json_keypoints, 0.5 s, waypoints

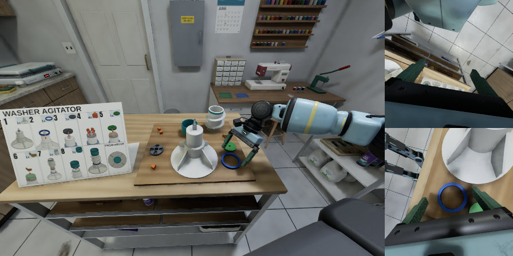R 478 -306 69, -11 48 -87, 97 24 1, 107. L 227 287 363, 0 0 -100, 0 100 0, 110. Base. Head -17 37. Camera 175 -26 492, 76 -24 -60, -30 -96 0
{"right": {"points": [491.7, -363.7, 173.4, 416.6, -321.1, 68.6, 540.0, -290.9, 69.5]}, "left": {"points": [227.5, 286.6, 483.3, 227.4, 351.5, 363.2, 227.4, 221.5, 363.3]}, "base": [0.0, 0.0, 0.000], "head": [-0.301, 0.649]}

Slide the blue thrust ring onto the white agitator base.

{"right": {"points": [495.3, -362.6, 133.9, 420.5, -320.3, 28.8, 543.8, -289.9, 29.9]}, "left": {"points": [227.3, 286.5, 483.3, 227.3, 351.4, 363.3, 227.3, 221.4, 363.4]}}
